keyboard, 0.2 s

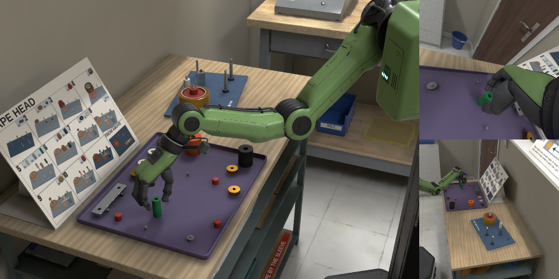R -147 866 1083, 0 100 0, -86 0 -51, 31, tips 15 24 124, 24 70 126, 6 70 126, -10 40 66. Base. Camera 918, -1 54 84, 100 2 0

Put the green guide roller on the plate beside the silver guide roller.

> x8 thumb 0 5 0 index 0 -7 0 middle 0 -6 0
